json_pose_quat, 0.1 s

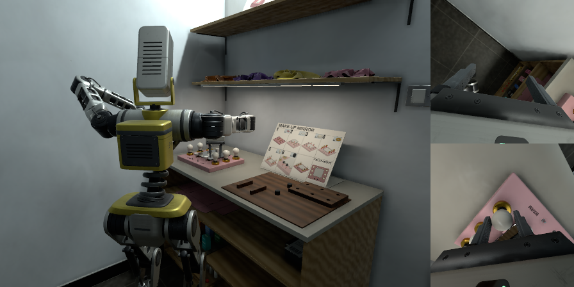R 538 -161 84, 0 0 -100, -22 98 0, 48. L 392 286 169, 12 32 -94, 94 -34 0, 110. Base. Camera -902 -377 493, 96 14 -22, 15 -99 -1
{"right": {"position": [0.538, -0.161, 0.084], "rotation": [0.001, 0.108, -0.994, 0.001], "gripper": 0.048}, "left": {"position": [0.392, 0.286, 0.169], "rotation": [0.100, -0.807, -0.565, -0.143], "gripper": 0.110}, "base": [0.000, 0.000, 0.000]}

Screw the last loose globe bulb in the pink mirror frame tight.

{"right": {"position": [0.538, -0.161, 0.085], "rotation": [0.000, 0.267, -0.964, 0.001]}}
